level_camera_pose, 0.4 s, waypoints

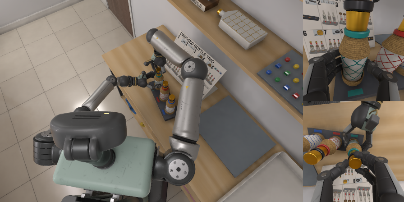R 24 922 656, 1 100 1, -54 0 84, 25, tips 0 -18 144, 23 10 143, 0 25 147, -23 10 143. L 17 1050 656, 95 26 17, 17 -1 -98, 52, tips 0 35 144, 23 -34 146, 0 -34 147, -23 -33 146. Base. Camera 1155, -2 90 43, 100 3 0
R506730414501600501446500584025t500500500i500500500m500500500r500500500 L504762414595526517517499402052t500500500i500500500m500500500r500500500 B500500500

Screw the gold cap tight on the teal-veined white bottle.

R506731414501600501455500589011t500516493i500501500m500478493r500499500 L504763414595526517517500402037t500478494i500513497m500512498r500512498
